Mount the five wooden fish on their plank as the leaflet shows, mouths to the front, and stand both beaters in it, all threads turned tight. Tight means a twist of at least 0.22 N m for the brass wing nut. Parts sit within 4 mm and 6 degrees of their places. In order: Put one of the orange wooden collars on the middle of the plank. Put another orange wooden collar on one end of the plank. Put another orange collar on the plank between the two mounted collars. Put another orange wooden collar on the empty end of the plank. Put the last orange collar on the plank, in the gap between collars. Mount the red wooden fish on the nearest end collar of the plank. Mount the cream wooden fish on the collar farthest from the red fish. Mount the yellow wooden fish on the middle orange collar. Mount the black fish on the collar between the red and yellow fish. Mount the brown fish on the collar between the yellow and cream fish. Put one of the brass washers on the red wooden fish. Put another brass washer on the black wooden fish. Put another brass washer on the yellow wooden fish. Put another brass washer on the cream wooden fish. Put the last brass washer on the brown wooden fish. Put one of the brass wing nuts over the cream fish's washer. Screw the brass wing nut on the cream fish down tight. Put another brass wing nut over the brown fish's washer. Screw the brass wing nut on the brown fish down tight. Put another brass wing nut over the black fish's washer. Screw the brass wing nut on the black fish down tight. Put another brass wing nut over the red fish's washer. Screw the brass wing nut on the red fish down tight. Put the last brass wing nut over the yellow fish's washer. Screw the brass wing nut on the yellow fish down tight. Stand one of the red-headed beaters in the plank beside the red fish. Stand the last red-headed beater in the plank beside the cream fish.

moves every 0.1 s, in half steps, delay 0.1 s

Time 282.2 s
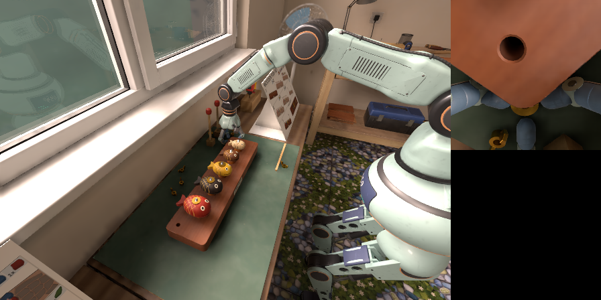C539 R503646449500600500402500521032t500476632i521512632m479512632e558532407

Rm498501501
R500486500i500500501m499501501
R500460500i500500501
R500450500
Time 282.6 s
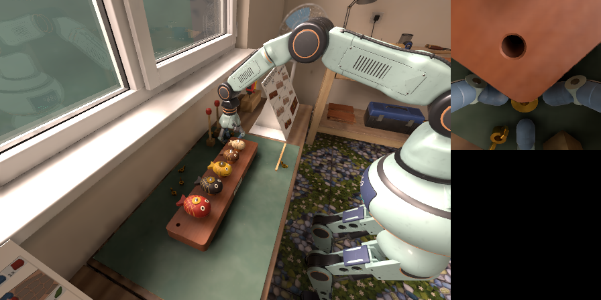C539 R503642449500600500402500521035t500474633i522513633m478513633e559529407

R502466501
R502486501i501501500
R500496500499500502500
hold
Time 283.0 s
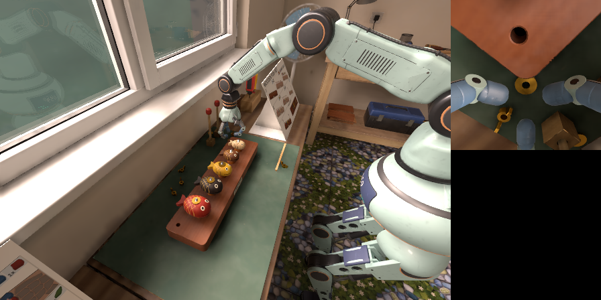C539 R503638449500600500402500521036t500474633i522513633m478513633e560525406

hold
hold
R500518500501500498500
R501534498
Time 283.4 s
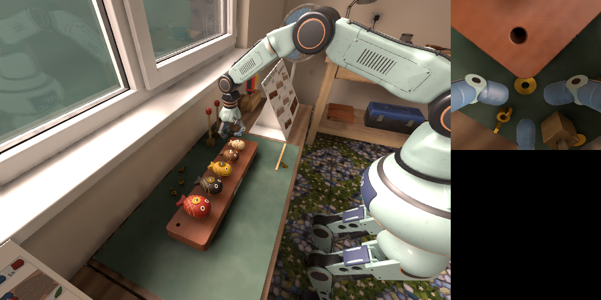C539 R503639449500600500402500521036t500474633i523513633m478513633e560526406

R501540498
R500538500
R500524500
hold
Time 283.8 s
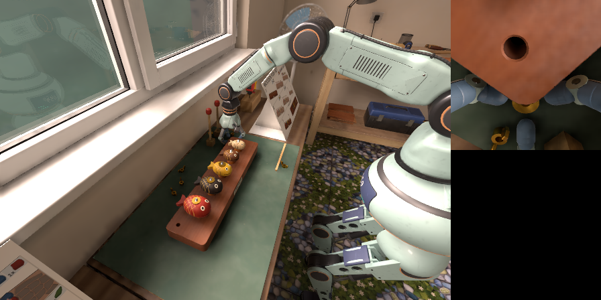C539 R503646449500600500402500521036t500474633i523513632m478513632e559531407

Rm499500500
Rt500505500i496497500m504497500
hold
hold
Rt500503500i496498500m504498500
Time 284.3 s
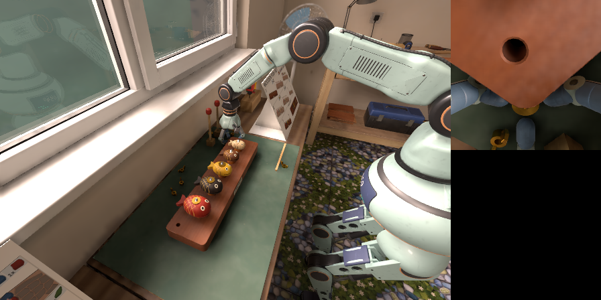C539 R503646449500600500402500521028t500478633i520511632m481511632e559531407

Rt500503500i496498500m504498500
Ri496498500m504498500
Rt500503500i496498500m504498500
Rt500504500i496498500m504498500
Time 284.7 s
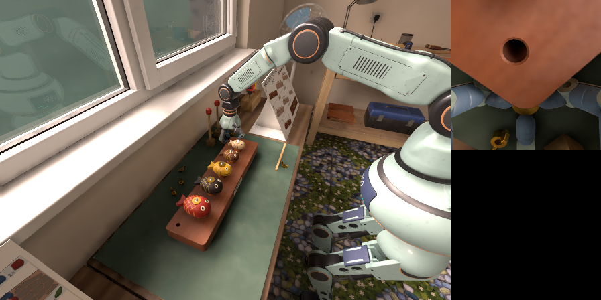C539 R503646449500600500402500521020t500482633i515509632m485508633e559531407

Rt500500499i499499499m501499499
Rt500501498i496498497m504498497
Rt500502498
hold
Rt500502499
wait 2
Rt500501499i498499499m502499499
Rt500501500i499500500m501500500
Rt500498500i502501500m498501500
Rt500495500i504502500m496502500
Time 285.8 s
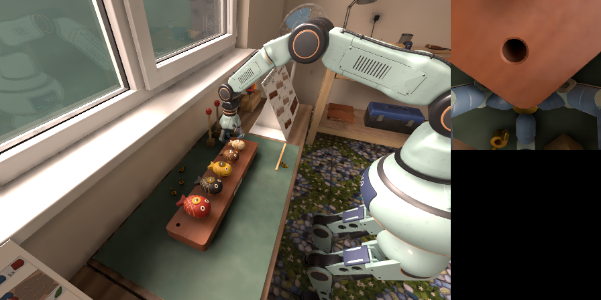C539 R503646449500600500402500521020t500481632i516509632m485509632e559531407

Rt500492501i507504500m492504500
Ri508504501m493504501
Ri507504501
Ri506503501
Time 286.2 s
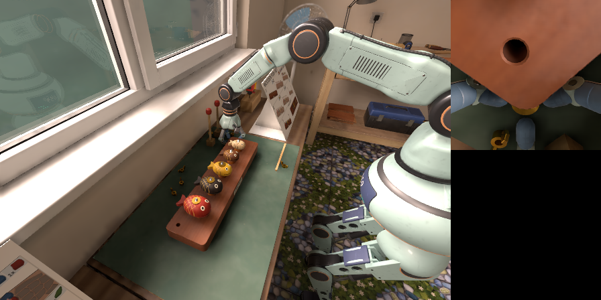C539 R503646449500600500402500521035t500475632i522513632m479512632e559531407

Rt500498501
Ri503502501
Ri501501501m499501501
hold
Rm499501501
Ri499500501
Rt500502499i499499499m502499499
R500488500t500504498i495498498m505497498
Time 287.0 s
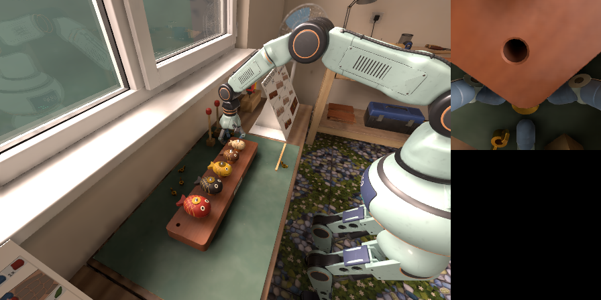C539 R503646448500600500402500521038t500473633i525514632m478513632e559531407

R500462500t500505498i494497497m506496497
R500452500t500499501i499500501m498501501
R500466500
R499486502t500497501i502501502
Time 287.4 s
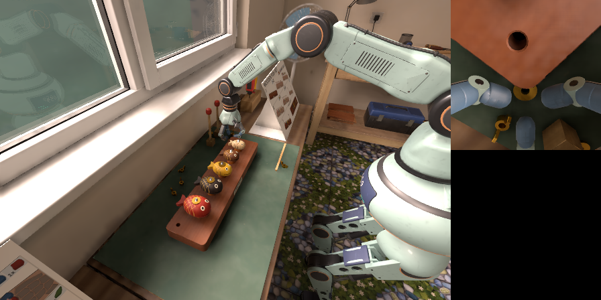C539 R503639448500600500402500521031t500476632i521512631m481511631e560525406

hold
hold
hold
R501516498
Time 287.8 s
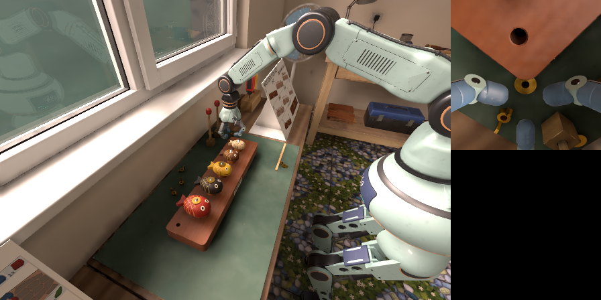C539 R503638449500600500402500521036t500474632i522513632m477513633e560525406

R502532497
R502540497
R501538498
R500522500
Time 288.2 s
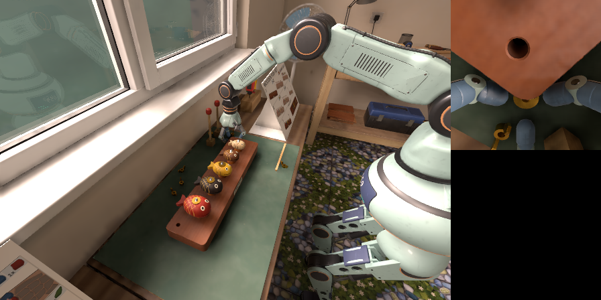C539 R503646448500600500402500521036t500474632i522513632m477513633e559530407

hold
hold
Rt500506500i496498500m504498500
hold
Ri496498500
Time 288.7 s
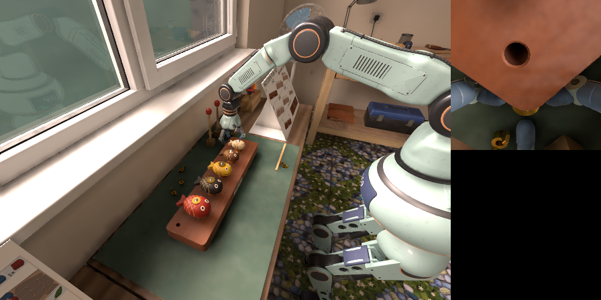C539 R503646448500600500402500521032t500476632i521512632m479512632e559531407

Rt500503500i496498500m504498500
Rt500502500i496498500m504498500
Rt500503500i496498500
Rt500503500i496498500m504498500
